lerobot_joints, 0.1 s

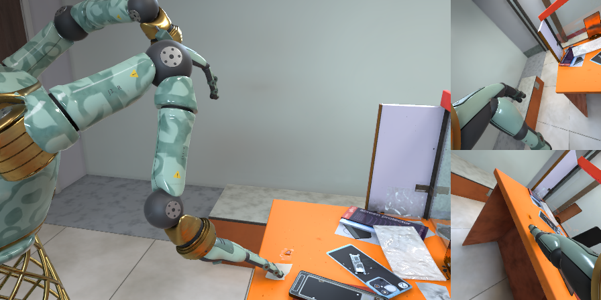R joints 117 2 -30 136 -22 57 30, 326 -306 650, 1 -1 -100, 94 -33 1, 25, tips 47 87 63, 22 121 81, 3 129 86. L joints 131 -2 81 73 97 82 -106, 423 -55 927, 0 0 -100, -100 0 0, 81, tips 13 10 103, 18 -89 104, 3 -89 105. Torso joints 491. Camera 36 -700 1070, 55 77 -33, 81 -59 -1
{"right_j1.pos": 117.3, "right_j2.pos": 2.2, "right_j3.pos": -30.1, "right_j4.pos": 135.6, "right_j5.pos": -21.5, "right_j6.pos": 57.4, "right_j7.pos": 30.4, "right_grip.pos": 31, "right_thumb_x.pos": 46.7, "right_thumb_y.pos": 87.3, "right_thumb_z.pos": 62.5, "right_index_x.pos": 22.4, "right_index_y.pos": 121.4, "right_index_z.pos": 80.6, "right_middle_x.pos": 3.5, "right_middle_y.pos": 128.8, "right_middle_z.pos": 85.6, "left_j1.pos": 131.5, "left_j2.pos": -2.4, "left_j3.pos": 80.7, "left_j4.pos": 72.6, "left_j5.pos": 97.0, "left_j6.pos": 82.2, "left_j7.pos": -105.9, "left_grip.pos": 100, "left_thumb_x.pos": 12.7, "left_thumb_y.pos": 10.3, "left_thumb_z.pos": 103.3, "left_index_x.pos": 17.8, "left_index_y.pos": -89.0, "left_index_z.pos": 104.3, "left_middle_x.pos": 3.5, "left_middle_y.pos": -89.5, "left_middle_z.pos": 105.3, "t1.pos": 491.1}

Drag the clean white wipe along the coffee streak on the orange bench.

{"right_j1.pos": 117.3, "right_j2.pos": 2.4, "right_j3.pos": -30.0, "right_j4.pos": 135.2, "right_j5.pos": -21.9, "right_j6.pos": 56.1, "right_j7.pos": 30.9, "right_grip.pos": 27, "right_thumb_x.pos": 46.8, "right_thumb_y.pos": 87.7, "right_thumb_z.pos": 62.7, "right_index_x.pos": 22.5, "right_index_y.pos": 122.0, "right_index_z.pos": 80.4, "right_middle_x.pos": 0.1, "right_middle_y.pos": 121.4, "right_middle_z.pos": 93.0, "left_j1.pos": 131.5, "left_j2.pos": -2.5, "left_j3.pos": 80.7, "left_j4.pos": 72.5, "left_j5.pos": 97.0, "left_j6.pos": 82.3, "left_j7.pos": -106.0, "left_grip.pos": 100, "left_thumb_x.pos": 12.7, "left_thumb_y.pos": 10.3, "left_thumb_z.pos": 103.3, "left_index_x.pos": 17.8, "left_index_y.pos": -89.0, "left_index_z.pos": 104.3, "left_middle_x.pos": 3.5, "left_middle_y.pos": -89.5, "left_middle_z.pos": 105.3, "t1.pos": 491.0}
